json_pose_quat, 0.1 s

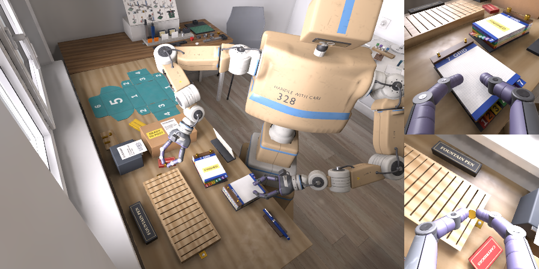R 387 -470 127, 61 -28 -74, -27 -95 14, 8, tips 0 -12 145, 0 13 146. L 349 -92 59, 10 -86 -50, -99 -11 0, 23, tips 0 20 146, 0 -20 147. Base. Camera 926 -235 914, -68 -13 -72, -25 96 7
{"right": {"position": [0.387, -0.470, 0.127], "rotation": [0.112, 0.928, -0.105, 0.339], "gripper": 0.008, "thumb": [0.000, -0.012, 0.145], "index": [0.000, 0.013, 0.146]}, "left": {"position": [0.349, -0.092, 0.059], "rotation": [0.332, 0.648, -0.577, 0.371], "gripper": 0.023, "thumb": [0.000, 0.020, 0.146], "index": [0.000, -0.020, 0.147]}, "base": [0.000, 0.000, 0.000]}

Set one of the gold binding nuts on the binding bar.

{"right": {"position": [0.400, -0.405, 0.107], "rotation": [0.065, 0.945, -0.017, 0.321], "gripper": 0.000, "thumb": [0.000, -0.002, 0.141], "index": [0.000, -0.003, 0.139]}, "left": {"position": [0.349, -0.092, 0.058], "index": [0.000, -0.020, 0.146]}}
